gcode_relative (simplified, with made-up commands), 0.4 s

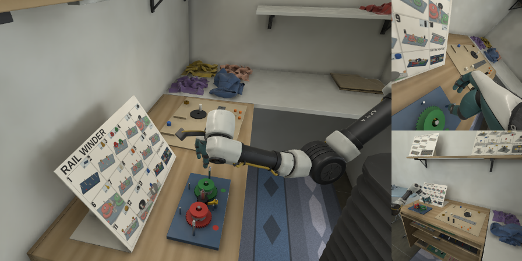R 567 -298 110, 0 1 -100, 14 -99 0, 35, tips 14 22 125, 24 71 125, 6 72 125, -10 40 66, -21 39 60. Base. Camera 648 344 642, -7 -84 -54, -100 8 0

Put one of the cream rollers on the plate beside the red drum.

G91 G1 X-1.2 Y5.8 Z2.7 A-0.3 B-0.1 C0.0 S34.2
M100 (base) 4.7 -17.8 0.0
